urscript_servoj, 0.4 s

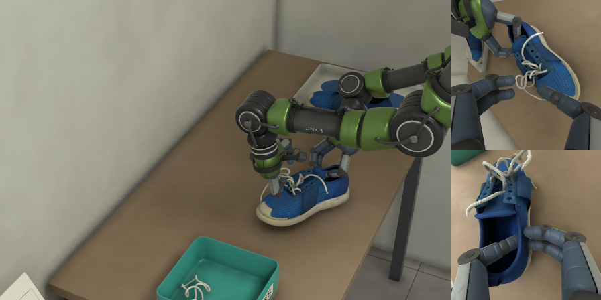R joints -11 8 57 56 -81 12, 487 16 55, 37 55 -75, 82 -57 -1, 1, tips 0 -11 128, 12 6 129, -12 8 131. L joints 1 17 68 1 -96 -85, 530 134 136, -8 -66 -75, -21 74 -63, 30, tips 0 24 130, 12 -23 130, -12 -23 130. Torso joints 822. Base. Camera 23 1438 1213, 37 -72 -59, -89 -45 -1
servoj([-0.1908, 0.1481, 0.9934, 0.9736, -1.4177, 0.2165]) # right
rq_move(253) # right
set_thumb([0.000, -0.011, 0.128]) # right
set_index([0.012, 0.006, 0.129]) # right
set_middle([-0.012, 0.008, 0.131]) # right
servoj([0.0151, 0.2905, 1.1918, 0.0233, -1.6810, -1.4785]) # left
rq_move(193) # left
set_thumb([0.000, 0.024, 0.130]) # left
set_index([0.012, -0.023, 0.130]) # left
set_middle([-0.012, -0.023, 0.130]) # left
set_torso([0.822])
set_base([0.000, 0.000, 0.0000])

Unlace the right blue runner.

servoj([-0.1869, 0.1429, 0.9756, 0.9727, -1.4038, 0.1777]) # right
rq_move(255) # right
set_thumb([0.000, 0.004, 0.118]) # right
set_index([0.012, -0.005, 0.124]) # right
set_middle([-0.012, -0.006, 0.122]) # right
servoj([0.0430, 0.2912, 1.2402, 0.0180, -1.7327, -1.5059]) # left
rq_move(194) # left
set_middle([-0.012, -0.024, 0.131]) # left
set_base([0.000, 0.000, -0.0001])
